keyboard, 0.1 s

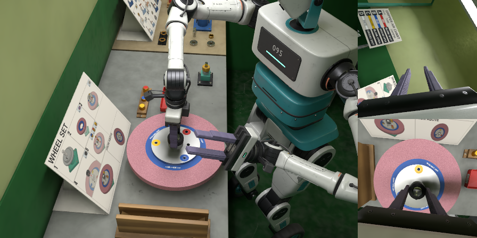R -8 959 849, -1 100 0, 14 0 99, 55. L 47 740 638, -88 -43 -20, 38 -89 24, 45. Base. Camera 1102, 0 71 70, 100 -1 0

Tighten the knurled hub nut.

R> e5 x10
